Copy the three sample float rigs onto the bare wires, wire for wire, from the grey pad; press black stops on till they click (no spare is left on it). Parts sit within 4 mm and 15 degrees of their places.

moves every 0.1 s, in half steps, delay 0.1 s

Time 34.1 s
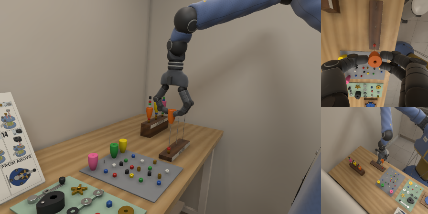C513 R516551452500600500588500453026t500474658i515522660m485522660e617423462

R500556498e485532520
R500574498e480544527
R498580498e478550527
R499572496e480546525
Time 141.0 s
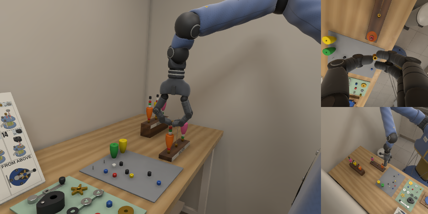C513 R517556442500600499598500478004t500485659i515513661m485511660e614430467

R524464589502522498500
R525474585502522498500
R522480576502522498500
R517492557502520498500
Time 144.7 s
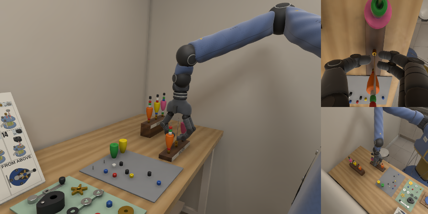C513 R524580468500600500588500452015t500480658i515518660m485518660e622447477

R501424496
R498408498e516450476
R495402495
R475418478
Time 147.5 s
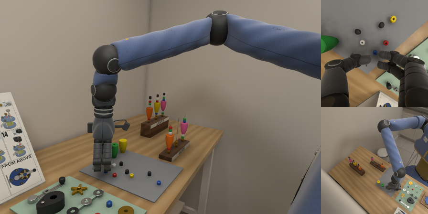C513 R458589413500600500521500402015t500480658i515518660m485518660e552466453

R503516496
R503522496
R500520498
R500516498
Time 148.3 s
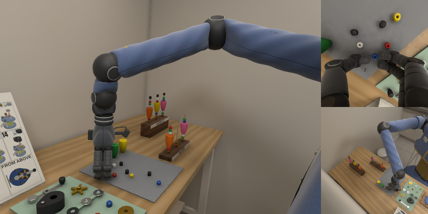C513 R458595413500600500521500402015t500480658i515518660m485518660e551470453

Rt500505500i500495500m500495500
Ri500495500m500495500
Rt500504500i500495500m500495500
Rt500498500i500501500m500495500
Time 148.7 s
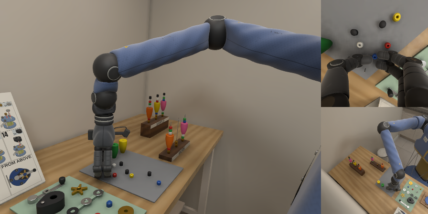C513 R458595413500600500521500402006t500485658i515514660m485513660e551470453

Ri500501500m500495500
Rt500500499i500499500m500500499
Rt500502500i500498500m500502500
Rm500502500
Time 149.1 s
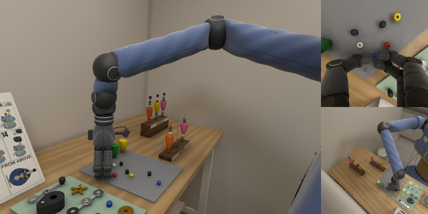C513 R458595413500600500521500402006t500483658i515514660m485509659e551470453

R500490498
R500480498e499486494
R500462498
R504444501
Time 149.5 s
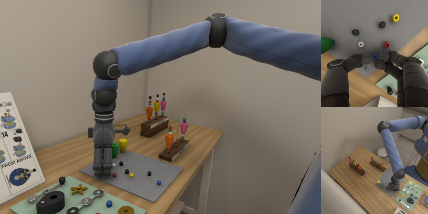C513 R459593413500600500521500402005t500484659i515514661m485510660e552468453

R516426513500494500500
R530420525500486498500
R545420535500480498500
R554428543500476500500e564442520
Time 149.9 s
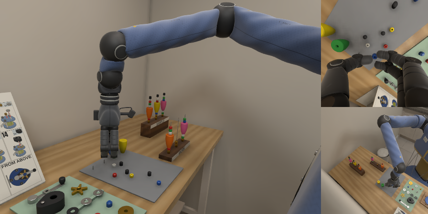C513 R463577417500600500528500404005t500484659i515514661m485510660e558458454

R561436550500476500500
R565442553498476498500
R566448555498476498500
R568454557500474498500
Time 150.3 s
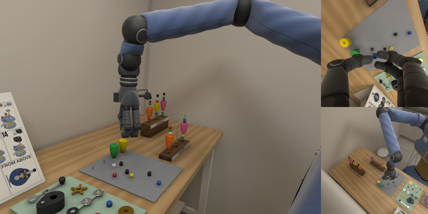C513 R477564428499600500545500411005t500484659i515514661m485511660e574446459

R570458558500474498500e578464520
R570462558500476498500e578466518
R572464558500476498500e580472519
R573468560500476498500e582476517
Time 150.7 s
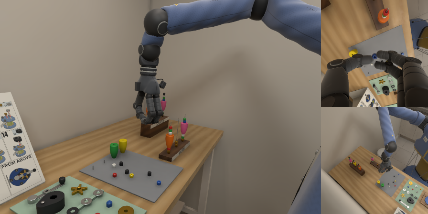C513 R493555441500600500561500421005t500484659i515514661m485511660e592438464

R573472560500476498500
R573472560500476500500
R575478561500476500500
R575482561500476498500e576488508
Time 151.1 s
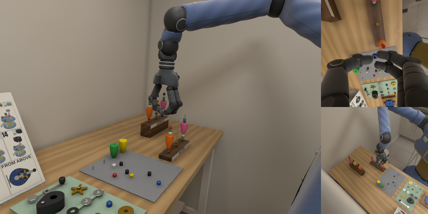C513 R509550455499600500575500434005t500484659i515514661m485511660e611434468

R568490555500476498500e564490506
R556498545500476498500e554498506
R536508528502480498500
R517516511502486498500
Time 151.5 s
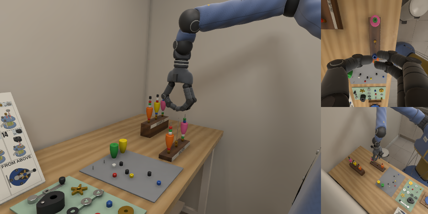C513 R523549467500600499586500449005t500484659i515514661m485511660e627431470

R504510503
R498502498500498500500
hold
R501498496
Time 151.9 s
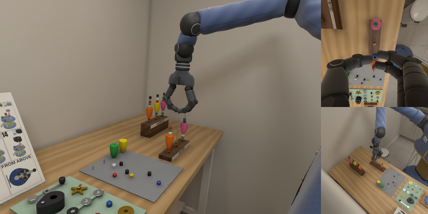C513 R524551468500600500588500453005t500484659i515514661m485511660e629432470

R500500498
R498516498
R499530496
R499532496
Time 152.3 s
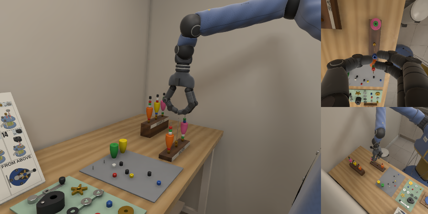C513 R524554468500600500588500453005t500484659i515514661m485511660e628433471

R500522498
R501520496
R501524496
R499542496e488524512
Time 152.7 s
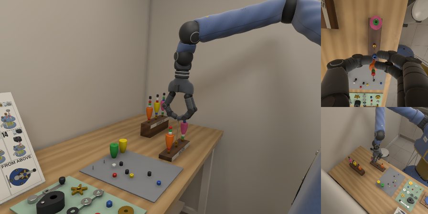C513 R524560468500600500588500453005t500484659i515514661m485511660e627437473

R498560498e485532516
R500574498
R503578496
R501560496
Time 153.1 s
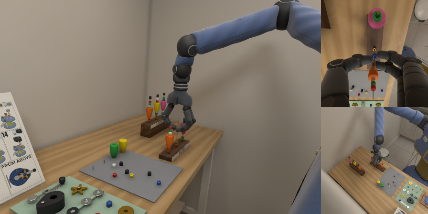C513 R524574468500600500588500453005t500484659i515514661m485511660e624443476

R499536496
R501516496
hold
hold
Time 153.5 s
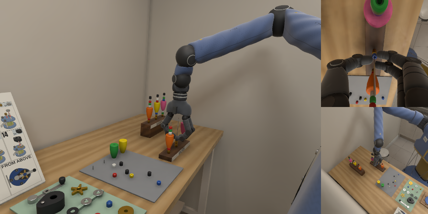C513 R524582468500600500588500453005t500484659i515514661m485511660e622450479

hold
Ri500499500
Rt500500499i500500501
Rt500498500i500502500m500502500
Rt500497500i500503499m500503500
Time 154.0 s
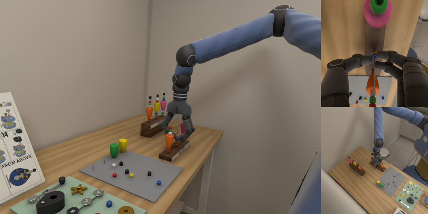C513 R524582468500600500588500453005t500484659i515514661m485511660e622450479

Rt500496500i500504499m500505500
Rt500493500i500508500m500510500
Rt500486501i500515500m500517500
Rt500487502m500515501
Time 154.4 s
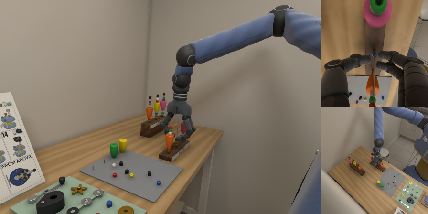C513 R524582468500600500588500453016t500479659i515519660m485516660e622450479

Rm500510500
Rt500497500
hold
Rt500500498
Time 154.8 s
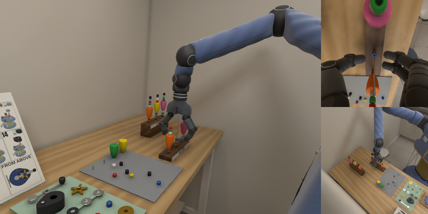C513 R524582468500600500588500453042t500466660i515531660m485531660e622450479

R498496498
hold
R498486498
R500470498
R501448496e508470487
R499428496
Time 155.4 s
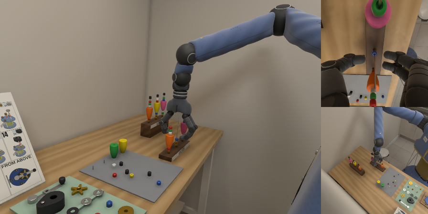C513 R524579468500600500588500453042t500467658i515531660m485531660e623448478

R499410496
R498400498
R481412495e494456475
R448440486e453470476
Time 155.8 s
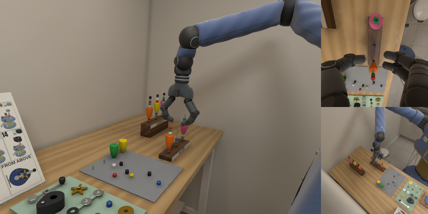C513 R524561468499600500588501453042t500467658i515531660m485532660e627438474

R417474477e420490481
R403502474e403508485
R401518474e401518486
R401524472
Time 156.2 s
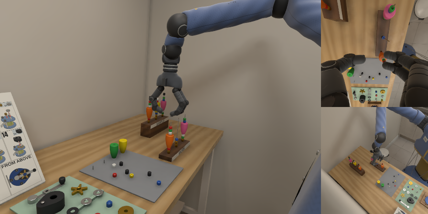C513 R509554464500600500588500453042t500467658i515531660m485532660e612434469

R403528473
R403534473
R405538475
R409546475e408540477
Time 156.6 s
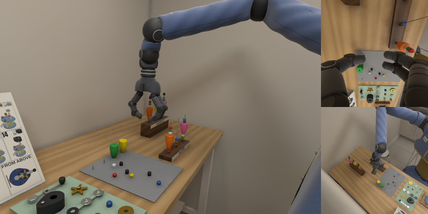C513 R487560459501600499588499453042t500467658i515531660m485532660e591440465

R421554477
R436558482
R459556488
R483542493
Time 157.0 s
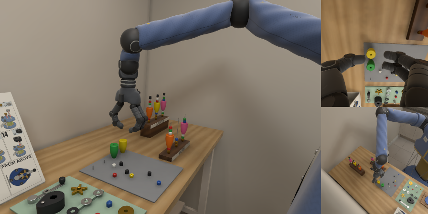C513 R470572455501600499588499453042t500467658i515531660m485532660e573449460

R496524497
R500508498
hold
R499498496
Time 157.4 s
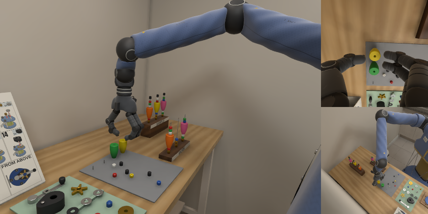C513 R467579454500600500588500453042t500467658i515531660m485532660e570453461

hold
R500506498
R503516496
R503524496
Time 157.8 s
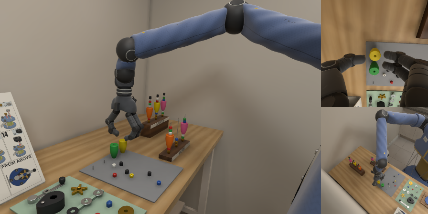C513 R467579454500600500588500453042t500467658i515531660m485532660e570454461

R500528498
R498526498
R500518498
R501510496
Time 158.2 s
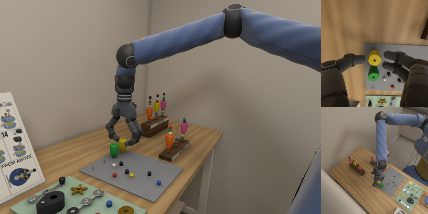C513 R467585454500600500588500453042t500467658i515531660m485532660e569457462

hold
hold
hold
Rt500506500i500495499m500495500
hold
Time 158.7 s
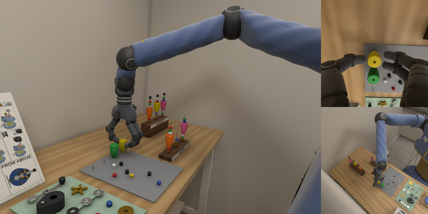C513 R468587454500600500588500453042t500467658i515531660m485532660e569458462

Ri500495500m500495500
Rt500503500i500495500m500495500
Ri500495500m500495500
Rt500502500i500495500m500495500
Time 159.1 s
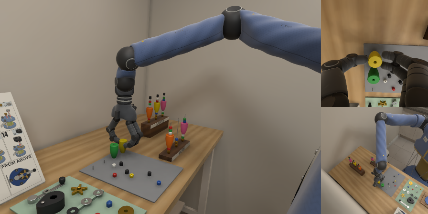C513 R468587454500600500588500453030t500473658i515526660m485526660e569458462

Rt500499500i500495500m500495500
Ri500500499m500501500
Rt500501499m500501500
Ri500501500
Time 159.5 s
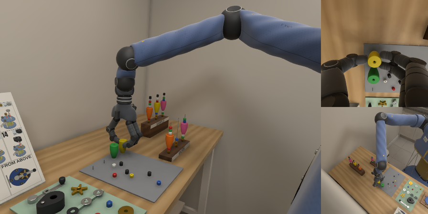C513 R468587454500600500588500453027t500472659i515521660m485522660e569458462

R500492498t500503499i500499500m500498499
R500484498i500498500
R498470498
R498452498m500498500e502474488
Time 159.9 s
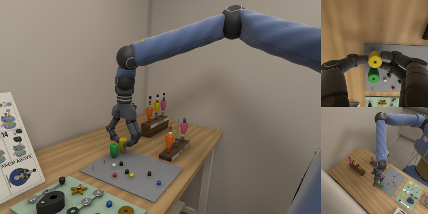C513 R468585454500600500588500453026t500474658i515522660m485522660e569458462

R506432499e510460487
R516416501e524452492
R531410507
R549414512
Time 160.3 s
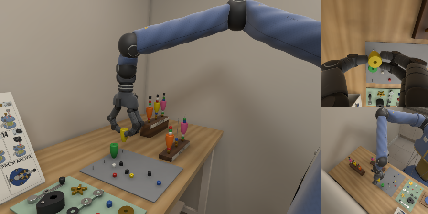C513 R469572455500600500588500453026t500474658i515522660m485522660e573448460

R562422516
R572430519
R578438518
R582444519e577462510
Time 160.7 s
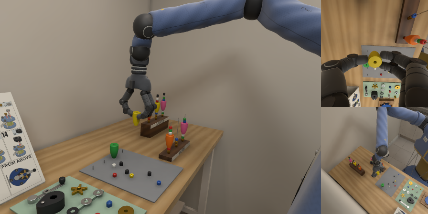C513 R482555458499600500588501453026t500474658i515522660m485522660e588438462

R586450522
R588454522
R590460522
R592464523
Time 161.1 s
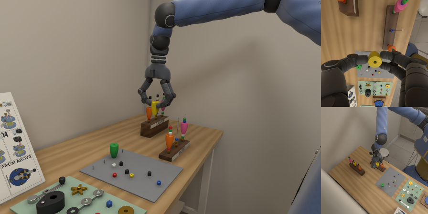C513 R501544463499600500588501453026t500474658i515522660m485522660e608430465

R588472522e582486505
R580480521e572490503
R561492514e552498506
R533506507
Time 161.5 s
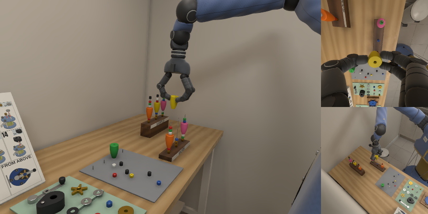C513 R520539468499600500588501453026t500474658i515522660m485522660e627427466

R512514500
R502508498
hold
hold
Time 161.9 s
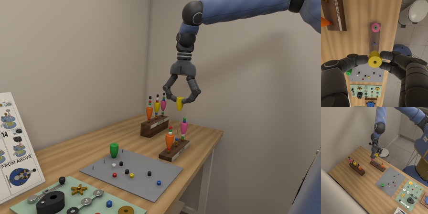C513 R525541470500600500588500453026t500474658i515522660m485522660e631427468

hold
R501514494
R501530494
R499536496
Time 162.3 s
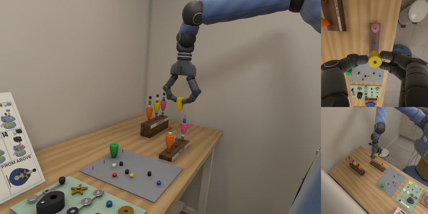C513 R525542469500600500588500453026t500474658i515522660m485522660e631428468

R499530496
R501522496
R501516496
R501520496
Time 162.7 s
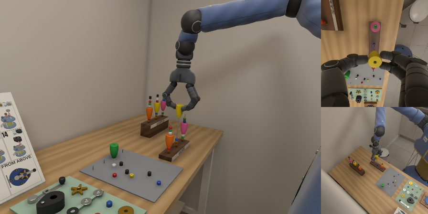C513 R525549469500600500588500453026t500474658i515522660m485522660e630432470

R501528496
R498546498e490526513
R498562498e485532516
R499568496
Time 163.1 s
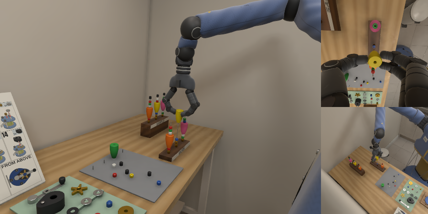C513 R525556469500600500588500453026t500474658i515522660m485522660e629436472

R501564496
R503548496
R503530496
R501512494
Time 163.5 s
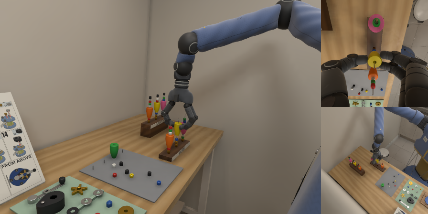C513 R525570469500600500588500453026t500473658i515522660m485522660e626443476

hold
R501498496
hold
Rt500501500m500499499
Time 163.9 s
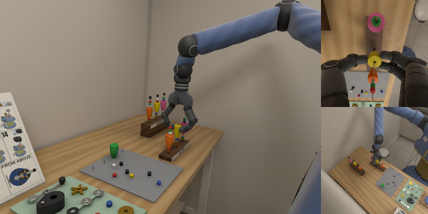C513 R525572469500600500588500453026t500473658i515522660m485521660e625444477

hold
Rt500499500i500501500m500501500
Rt500498500i500503500m500503501
R499496496t500497500i500504500m500504500
Rt500496499i500505500m500505500
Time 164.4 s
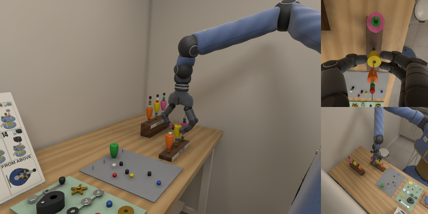C513 R525572469500600500588500453029t500471659i515523660m485523660e626444477

Rt500497500i500505500m500506500
Rt500499500i500504500
R500494498t500501500
R500480498
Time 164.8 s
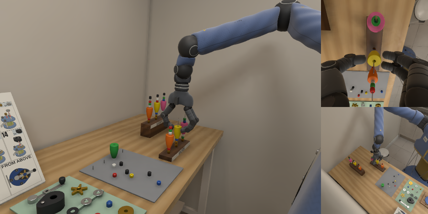C513 R525572469500600500588500453038t500468659i515529660m485529660e626444477

R498462498
R499442496e508468485
R497428493
R486424484
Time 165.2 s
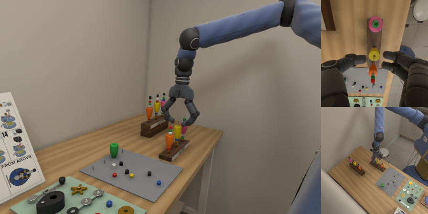C513 R525563469500600500588500453038t500469658i515529660m485529660e627440475

R472432469
R452456448
R438484429e432488481
R431502422
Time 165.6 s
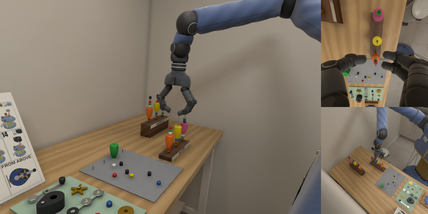C513 R518551461500600500588500453038t500469658i515529660m485529660e623433470

R431506422
R433510423
R435514423e422512484
R435518425e420512479
